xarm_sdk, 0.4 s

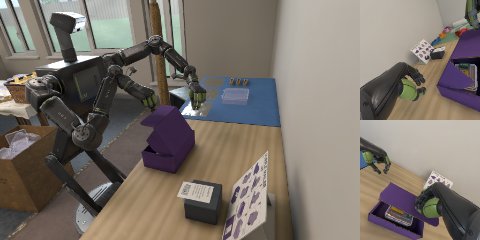R 462 -7 250, 21 13 -97, 98 -4 21, 0, tips 16 44 123, 24 52 126, 5 48 124, -9 40 61, -21 39 55. L 590 192 182, 11 -40 -91, -69 63 -36, 9, tips 15 -35 124, 24 -59 125, 6 -59 125, -10 -40 66, -21 -39 60. Base. Camera 971 -785 658, -39 80 -46, 91 40 -8
right.set_servo_cartesian([461.5, -7.3, 250.3, 167.9, -7.9, 89.5])
right.set_gripper_position(0)
right.move_thumb(16.0, 44.3, 123.2)
right.move_index(24.1, 52.4, 125.6)
right.move_middle(5.4, 48.0, 124.3)
right.move_ring(-9.5, 39.9, 61.4)
right.move_little(-20.5, 39.2, 55.3)
left.set_servo_cartesian([590.1, 191.8, 181.8, -158.6, -12.3, -136.8])
left.set_gripper_position(79)
left.move_thumb(15.4, -35.0, 124.4)
left.move_index(24.0, -58.9, 125.3)
left.move_middle(6.3, -58.9, 124.9)
left.move_ring(-9.6, -40.4, 66.1)
left.move_little(-21.3, -38.6, 59.9)
base.move(0.0, 0.0, 0.0)

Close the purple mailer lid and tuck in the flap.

right.set_servo_cartesian([461.7, -6.6, 250.7, 167.9, -8.0, 89.5])
right.move_thumb(15.2, 44.9, 123.2)
right.move_index(23.3, 50.0, 124.8)
right.move_middle(5.6, 48.7, 124.7)
right.move_ring(-9.5, 40.5, 59.9)
right.move_little(-21.0, 40.5, 54.5)
left.set_servo_cartesian([603.4, 168.9, 186.8, -165.7, -6.2, -149.8])
left.set_gripper_position(72)
left.move_thumb(15.2, -34.6, 124.4)
left.move_index(24.0, -58.4, 125.3)
left.move_middle(6.3, -57.8, 124.9)
left.move_ring(-9.7, -40.5, 66.2)
left.move_little(-21.1, -38.6, 60.0)
base.move(-0.1, 0.0, 0.0)
